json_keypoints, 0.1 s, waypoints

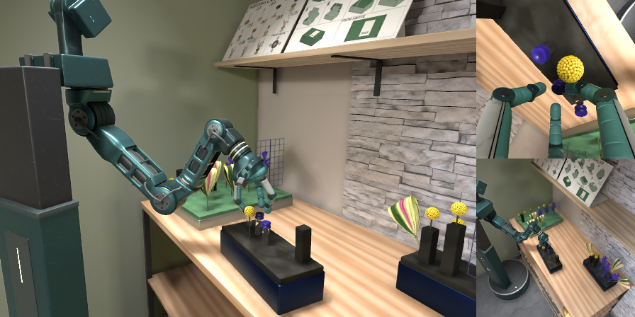R 208 -520 166, 22 -19 -96, 24 96 -14, 35, tips 0 -26 152, 22 13 152, -22 13 153. Base. Camera -569 -897 489, 85 49 -21, 50 -86 1
{"arm": {"points": [181.6, -496.7, 281.0, 201.1, -546.3, 170.0, 214.3, -493.8, 162.4], "thumb": [0.0, -25.7, 151.9], "index": [22.1, 12.8, 151.9], "middle": [-22.1, 12.8, 152.5]}, "base": [0.0, 0.0, 0.000]}

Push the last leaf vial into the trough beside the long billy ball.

{"arm": {"points": [197.8, -483.4, 309.0, 214.9, -540.9, 199.2, 231.3, -472.9, 188.9], "thumb": [0.0, -32.8, 151.8], "index": [29.1, 16.8, 152.9], "middle": [-29.0, 17.0, 152.5]}, "base": [-0.1, 0.0, 0.000]}
